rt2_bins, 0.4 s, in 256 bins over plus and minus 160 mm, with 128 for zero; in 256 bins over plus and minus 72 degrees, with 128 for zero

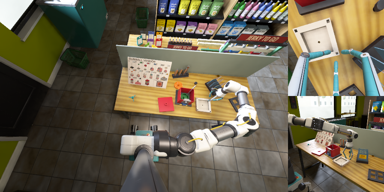R 456 -686 67, 0 0 -100, 63 -77 0, 42, tips 0 -28 200, 24 14 200, -24 14 200. Base. Camera 56 -12 1128, 36 2 -93, 3 -100 -1

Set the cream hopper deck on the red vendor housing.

0 128 128 120 128 128 128 193 128 128 128 128 128 128 128 128 128 128 128 128
